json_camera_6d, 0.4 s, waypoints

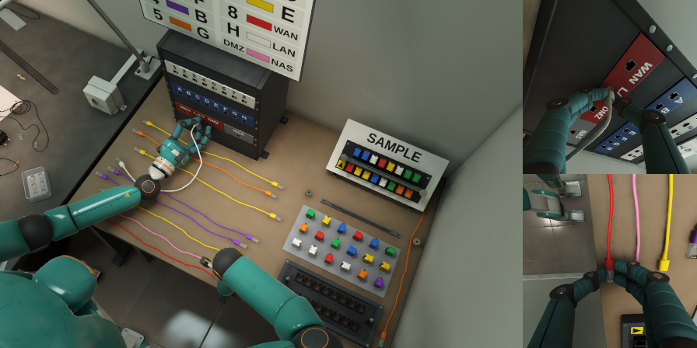R -77 296 1136, -3 44 90, 44 -80 40, 7, tips 0 -12 145, 12 12 147, -12 12 147. L -182 -149 1241, 55 -79 26, -48 -56 -68, 11, tips 0 7 145, 12 -10 140, -12 -33 147. Base. Camera 1171, 3 -43 -90
{"right": {"position": [-0.077, 0.296, 1.136], "rotation": [-0.896, -0.412, 0.165, 0.443, -0.800, 0.404], "gripper": 0.007, "thumb": [0.000, -0.012, 0.145], "index": [0.012, 0.012, 0.147], "middle": [-0.012, 0.012, 0.147]}, "left": {"position": [-0.182, -0.149, 1.241], "rotation": [-0.679, -0.253, 0.689, -0.481, -0.556, -0.678], "gripper": 0.011, "thumb": [0.000, 0.007, 0.145], "index": [0.012, -0.010, 0.140], "middle": [-0.012, -0.033, 0.147]}, "base": [0.000, 0.000, 0.000]}

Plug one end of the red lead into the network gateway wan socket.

{"right": {"position": [-0.077, 0.296, 1.138], "rotation": [-0.896, -0.413, 0.165, 0.443, -0.799, 0.408], "gripper": 0.000, "thumb": [0.000, -0.003, 0.142], "index": [0.012, 0.005, 0.144], "middle": [-0.012, 0.006, 0.144]}, "left": {"position": [-0.187, -0.143, 1.238], "rotation": [-0.682, -0.253, 0.686, -0.482, -0.550, -0.682], "gripper": 0.000, "thumb": [0.000, -0.011, 0.136], "index": [0.012, 0.011, 0.131], "middle": [-0.012, -0.033, 0.147]}, "base": [0.001, 0.000, 0.000]}
